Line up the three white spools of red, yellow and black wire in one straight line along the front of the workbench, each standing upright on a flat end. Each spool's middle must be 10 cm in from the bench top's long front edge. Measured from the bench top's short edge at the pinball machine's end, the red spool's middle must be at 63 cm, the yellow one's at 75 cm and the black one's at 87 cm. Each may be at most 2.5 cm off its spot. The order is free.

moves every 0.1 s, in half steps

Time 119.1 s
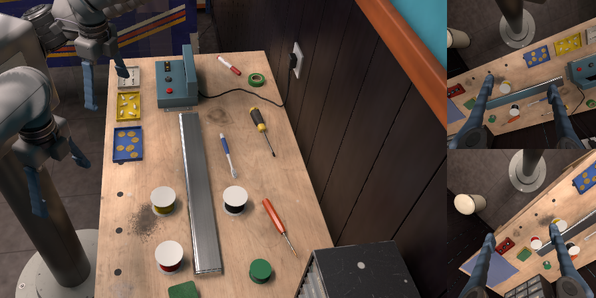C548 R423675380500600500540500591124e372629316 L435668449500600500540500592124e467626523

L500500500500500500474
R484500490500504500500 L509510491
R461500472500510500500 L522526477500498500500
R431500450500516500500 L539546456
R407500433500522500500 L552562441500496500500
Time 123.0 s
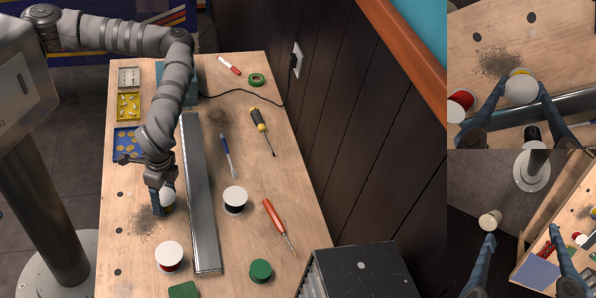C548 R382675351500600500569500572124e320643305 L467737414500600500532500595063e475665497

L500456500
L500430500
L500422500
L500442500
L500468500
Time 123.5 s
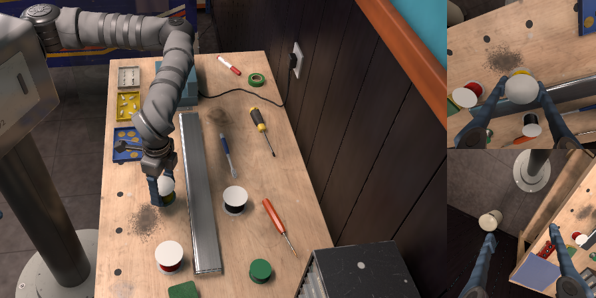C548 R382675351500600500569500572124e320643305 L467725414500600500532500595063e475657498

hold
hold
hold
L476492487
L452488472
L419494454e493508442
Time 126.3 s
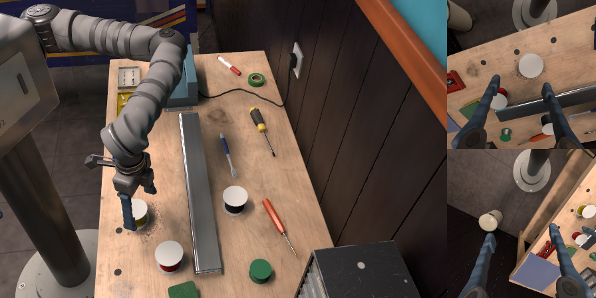C548 R382675351500600500569500572124e320643305 L456718396500600500532500595098e471654478

L586490394
L583506398
L575518406
L561530426
L543538449
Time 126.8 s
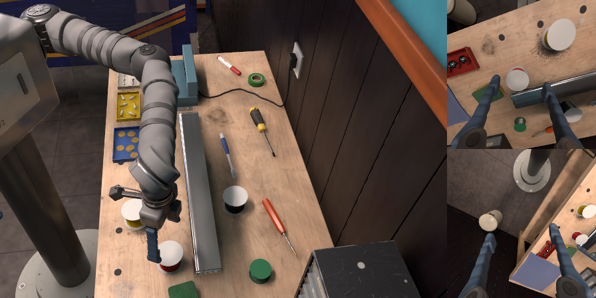C548 R382675351500600500569500572124e321643305 L473720374499600501532499595098e462653458

L524532471
hold
hold
hold
hold
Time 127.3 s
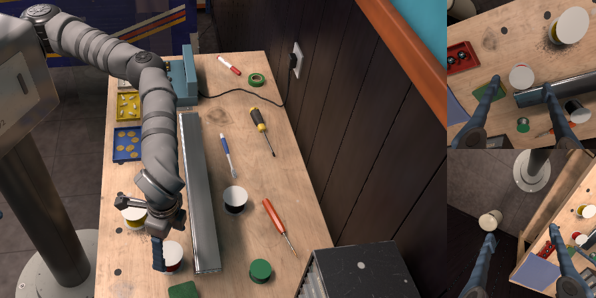C548 R382675351500600500569500572124e320643305 L475723372500600500532500595098e459655454

L498534501498498501500
L498566501
L498580501
L500568500500500500460
L500544500500500500460
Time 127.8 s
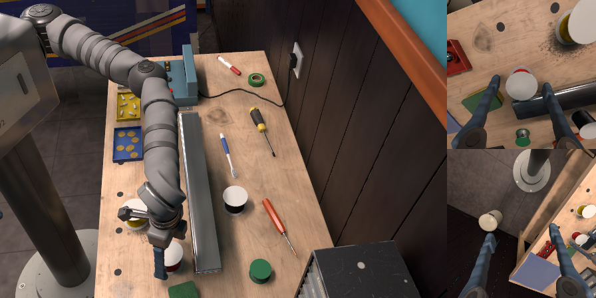C548 R382675351500600500569500572124e320643305 L475735372500600500531500595098e460662454

L500526500500500500460
L500512500
hold
L500502500500500500460
L500500500500500500460
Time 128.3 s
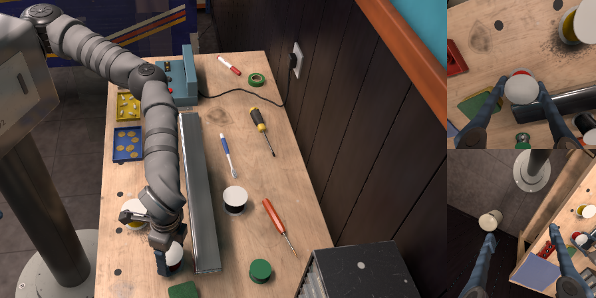C548 R382675351500600500569500572124e320643305 L475737372500600500531500595066e459664454

L500500500500500500490
L500500500500500500490
L500500500500500500490
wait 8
L500478500
L500456500e503480503
L502430499
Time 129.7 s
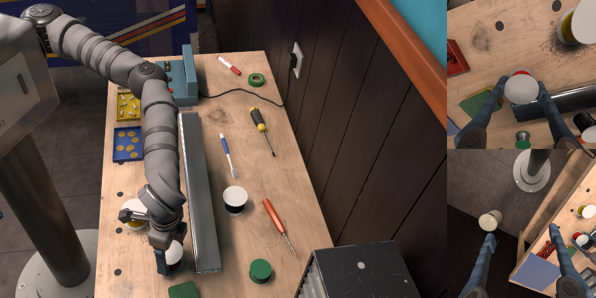C548 R382675351500600500569500572124e320643305 L475735372500600500531500595066e460662454

R500500500 L500422500
L500442500
hold
hold
hold
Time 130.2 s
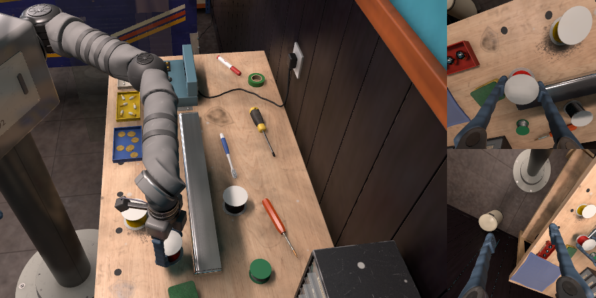C548 R382675351500600500569500572124e320643305 L475724372500600500531500595066e460657454

hold
L493478514
L484462532
L469456563500498500500
L457468588
L448482608501496502500e550498609
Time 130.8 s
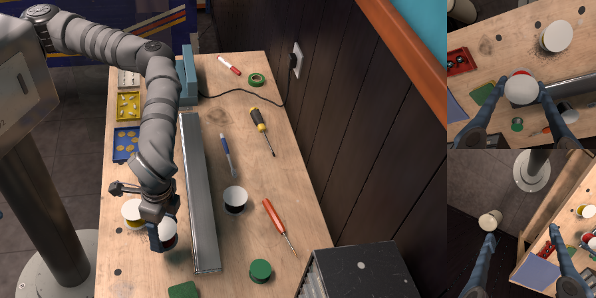C548 R382675351500600500569500572124e320643305 L471719380501600499531501595066e465653464

L443492616501496502500
L443498619501496502500
L443498619503496501500
L443500621503496501500
L443500619503496501500
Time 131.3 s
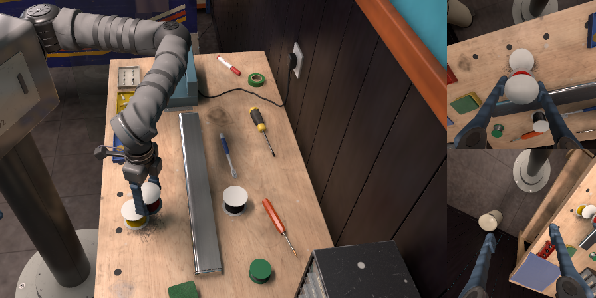C548 R382675351500600500569500572124e320643305 L459717405501600499528501596066e473654488

L443504619503494503500e512516598
L443510616
L447530610503496503500
L454554596501496502500
L468572565
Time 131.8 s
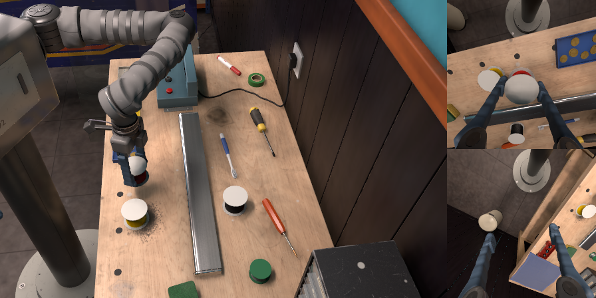C548 R382675351500600500569500572124e320643305 L447722429501600499525501597066e475658508

L481580535
L492570512
L497556503
L500536500
L500524500500498500532
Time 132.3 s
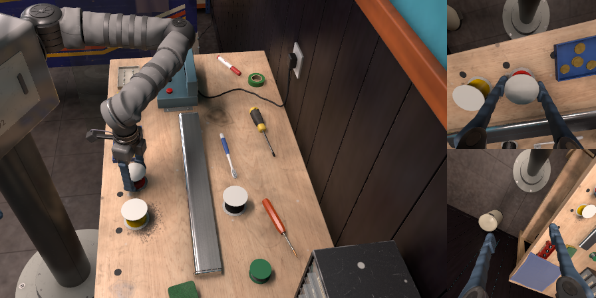C548 R382675351500600500569500572124e320643305 L445736434500600500524500597066e474667512

L500512500
L500506500
hold
hold
hold
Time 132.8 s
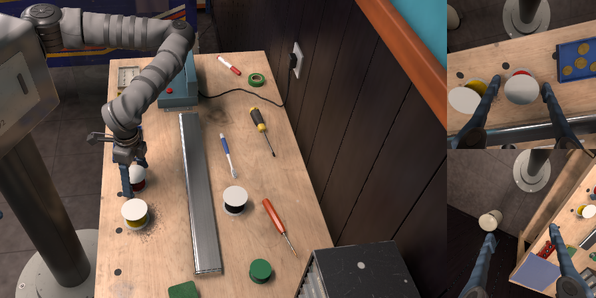C548 R382675351500600500569500572124e320643305 L445737434500600500523500597096e474668512

hold
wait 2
L500470500
L502440499e502468499
L514406496500498500500e504448498
L530396493502492499500e503440501
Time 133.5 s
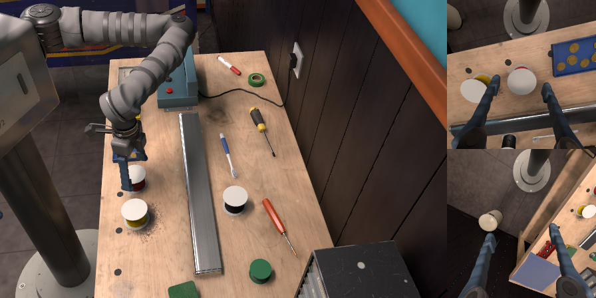C548 R382675351500600500569500572124e320643305 L446727433500600499523500597098e475663512

L563410484500488500500
L593438477500484500500
L616470471500484500500
L628488467500482500500
L630498467502482499500
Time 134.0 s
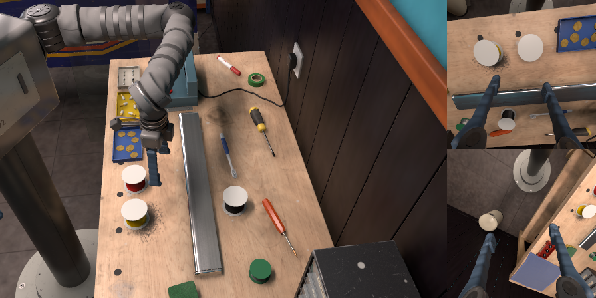C548 R382675351500600500569500572124e320643305 L467717428499600500511500599098e475654512

L633500468501482497500e501496469
L633500468499482498500
L633502468499482498500
L634502467499482498500
L632504466501484497500
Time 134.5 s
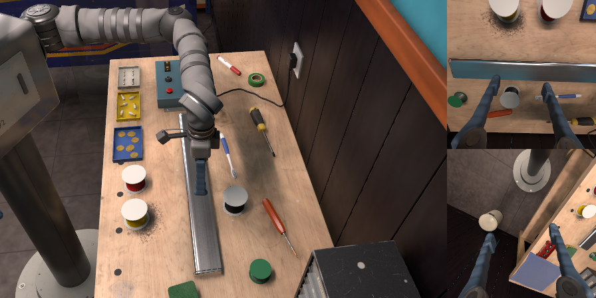C548 R382675351500600500569500572124e320643305 L496716421499600500498500600098e475653503

L624510469501484497500
L613518472500486496500
L589530479498490496500
L563538484498494496500
L533532491
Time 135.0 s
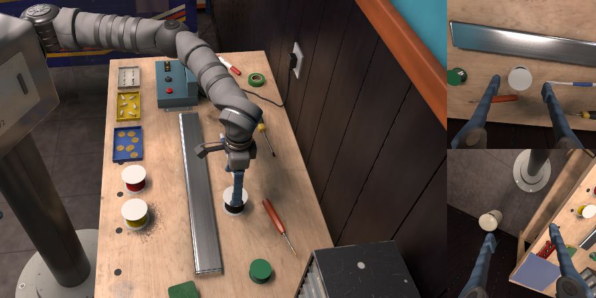C548 R382675351500600500569500572124e320643305 L516721416499600500490500599098e473654488

L515520495
hold
hold
hold
L500500500
L500518500
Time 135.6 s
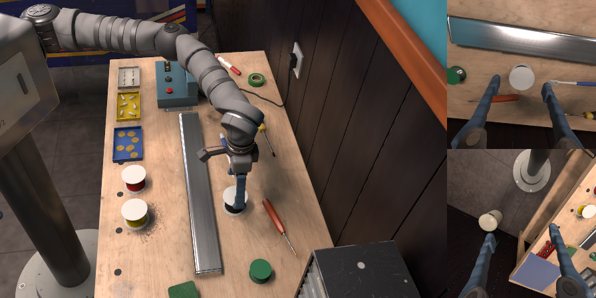C548 R382675351500600500569500572124e320643305 L517723416500600500489500599098e473655487

L500548500500498500500
L500572500
L500572500e498548496
L500556500500500500460
L500534500500500500460
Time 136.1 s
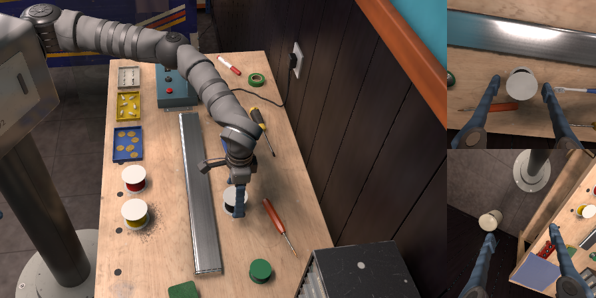C548 R382675351500600500569500572124e320643305 L517735416500600500489500599098e473663487

L499518498500500500460
hold
hold
L500500500500500500460
L500500500500500500460
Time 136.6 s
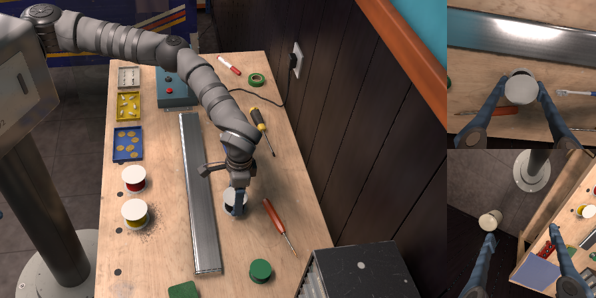C548 R382675351500600500569500572124e320643305 L517737416500600500489500599063e473664486

L500500500500500500490
L500500500500500500490
L500500500500500500490
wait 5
L500478500
L500456500
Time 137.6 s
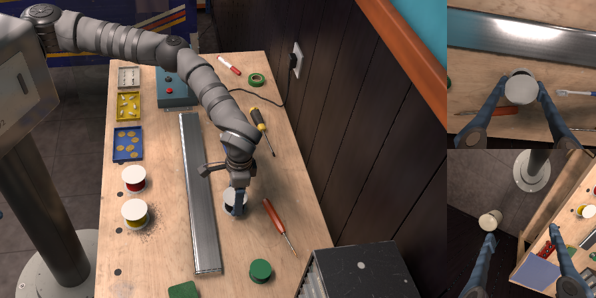C548 R382675351500600500569500572124e320643305 L517737416500600500489500599063e473664486

L500430500
L500422500
L500440500
hold
hold
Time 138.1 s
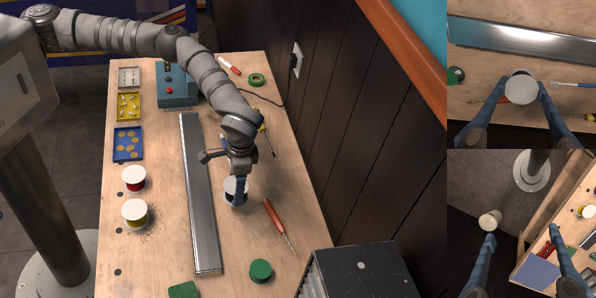C548 R382675351500600500569500572124e320643305 L517724416500600500489500599063e473657487

hold
hold
L479492488
L457486474
L428484454
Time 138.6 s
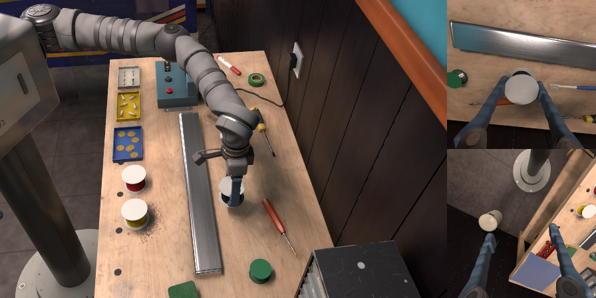C548 R382675351500600500569500572124e320643305 L513723413500600500489500599063e473656487

L409490441
L397496433e494508472
L390498429
L390498429
L390498429
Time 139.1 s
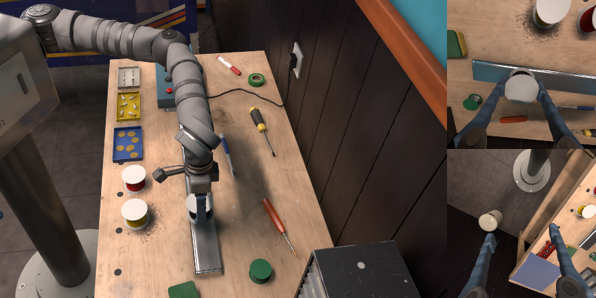C548 R382675351500600500569500572124e320643305 L491722399500600500488500599063e472657481

L390498429500500500500
L389500430
L389500430
L390502429e473514436
L393512430
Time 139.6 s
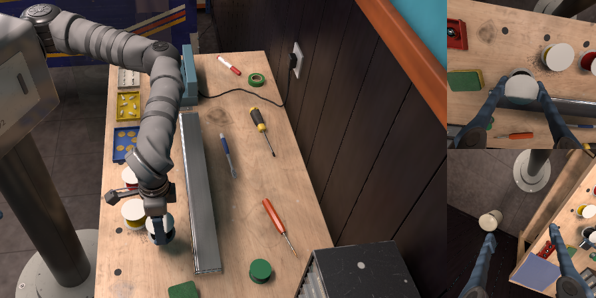C548 R382675351500600500569500572124e320643305 L467722383501600501489499599063e467657468

L399528434
L421548448
L447562467
L473562484
L489550494
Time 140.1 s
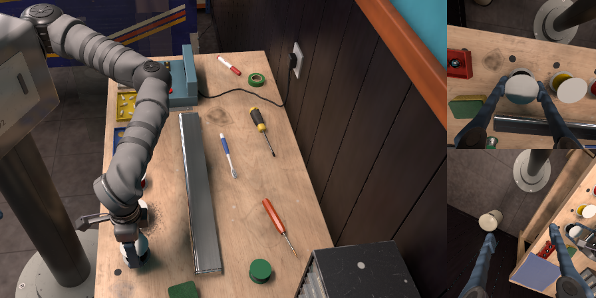C548 R382675351500600500569500572124e320643305 L453733375500600501488499599063e462664457

L497534497
L500522500500500500535
L500514500
hold
hold
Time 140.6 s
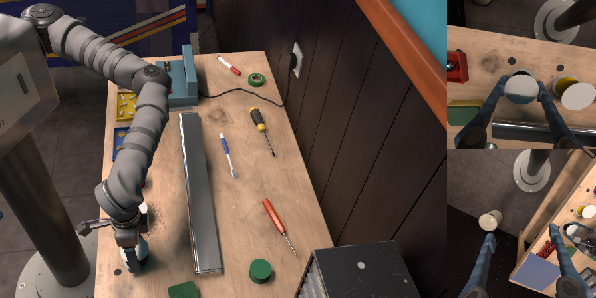C548 R382675351500600500569500572124e320643305 L453737374500600501489500599074e461667457

hold
hold
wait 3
L500474500
L500444500500500500526
L500410500e506450504
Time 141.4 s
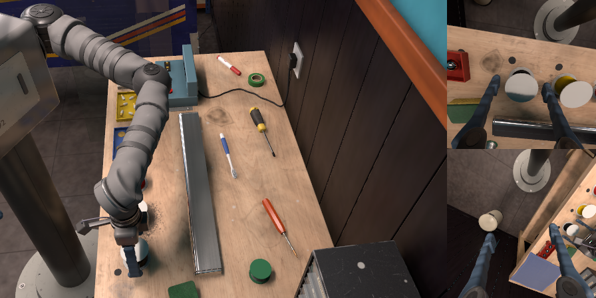C548 R382675351500600500569500572124e320643305 L453734374500600501489499599098e461665457

L500392504e505440506
L501386517
L502386534500500500500
L504394556
L502404572
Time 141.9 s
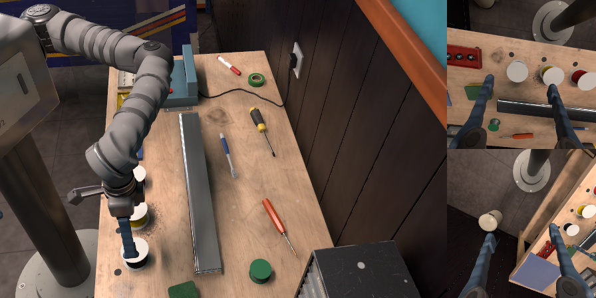C548 R382675351500600500569500572124e320643305 L454713378501600500489500599124e464651462

L502418585
L502430591e528462580
L504444584
L504458571
L502474543
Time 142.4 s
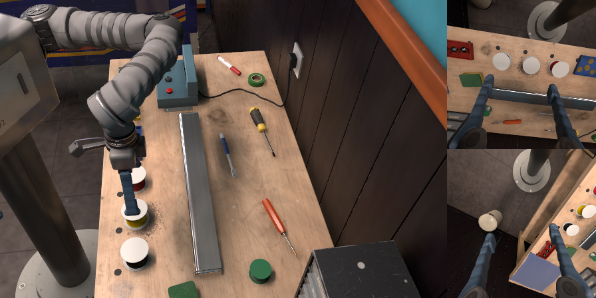C548 R382675351500600500569500572124e320643305 L454695397501600499489501599124e470643478

hold
L499498507
hold
hold
hold
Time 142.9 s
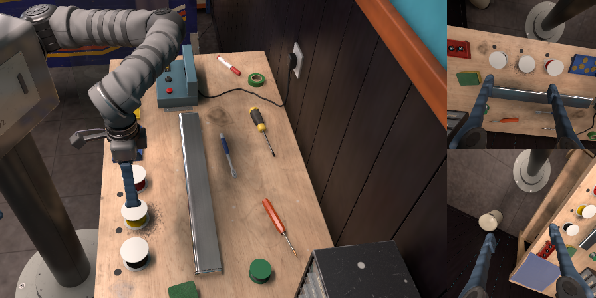C548 R382675351500600500569500572124e320643305 L454694400500600500489500599124e470642480

hold
hold
hold
hold
hold
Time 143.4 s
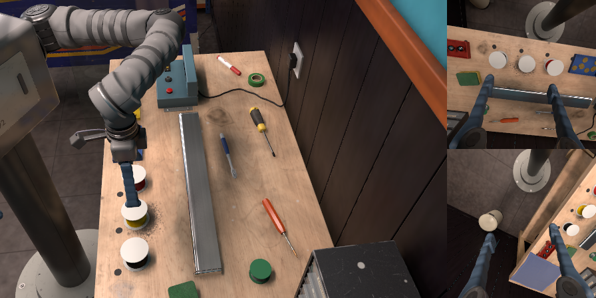C548 R382675351500600500569500572124e320643305 L454694400500600500489500599124e470642480

hold
hold
hold
hold
hold
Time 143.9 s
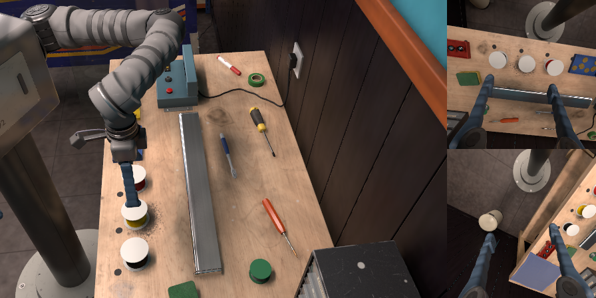C548 R382675351500600500569500572124e320643305 L454694400500600500489500599124e470642480

done
